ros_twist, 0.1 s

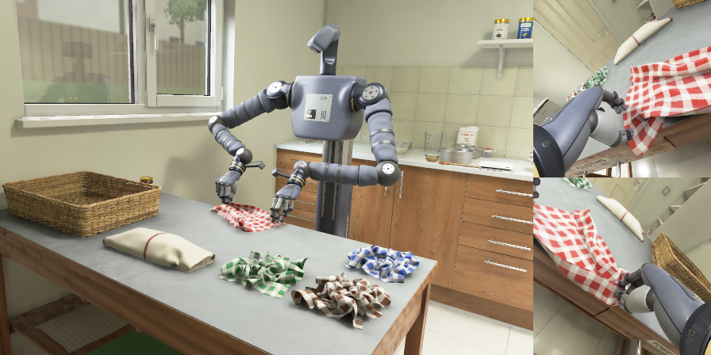R 466 -196 22, 17 1 -99, 98 9 17, 0, tips 19 51 120, 24 61 127, 5 39 118, -10 43 56, -22 42 51. L 493 69 23, 28 3 -96, -95 -11 -28, 38, tips 15 -20 125, 23 -73 126, 7 -73 125, -10 -40 66, -21 -39 60. Base. Camera 1664 813 463, -81 -55 -21, -57 82 4

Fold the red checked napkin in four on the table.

right_twist: {linear: {x: -0.001, y: -0.001, z: 0.009}, angular: {x: 0.00, y: 0.00, z: 0.00}}
right_gripper: {position: 0.023}
right_thumb: {thumb_x: -0.008, thumb_y: -0.279, thumb_z: 0.049}
right_index: {index_x: 0.013, index_y: 0.203, index_z: 0.020}
right_middle: {middle_x: 0.000, middle_y: 0.151, middle_z: 0.019}
right_ring: {ring_x: 0.000, ring_y: -0.020, ring_z: 0.010}
right_little: {little_x: 0.000, little_y: -0.010, little_z: 0.040}
left_twist: {linear: {x: 0.000, y: 0.000, z: 0.030}, angular: {x: 0.00, y: 0.00, z: 0.00}}
left_gripper: {position: 0.043}
left_thumb: {thumb_x: 0.000, thumb_y: 0.000, thumb_z: 0.000}
left_index: {index_x: 0.000, index_y: 0.000, index_z: 0.000}
left_middle: {middle_x: 0.000, middle_y: 0.000, middle_z: 0.000}
left_ring: {ring_x: 0.000, ring_y: 0.000, ring_z: 0.000}
left_little: {little_x: 0.000, little_y: 0.000, little_z: 0.000}
cmd_vel: {linear: {x: 0.000, y: 0.000}, angular: {z: 0.00}}
